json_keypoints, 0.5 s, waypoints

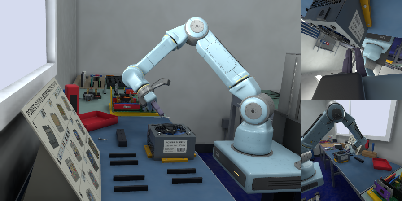R 449 -21 123, -51 58 -64, -25 -81 -53, 8. Base. Camera 693 1067 411, -18 -96 -21, -98 17 6
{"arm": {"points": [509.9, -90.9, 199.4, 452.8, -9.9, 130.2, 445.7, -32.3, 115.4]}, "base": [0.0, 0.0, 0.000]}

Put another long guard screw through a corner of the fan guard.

{"arm": {"points": [480.1, -86.4, 214.8, 432.5, -4.9, 139.6, 434.2, -23.9, 122.4]}, "base": [0.0, 0.2, 0.000]}
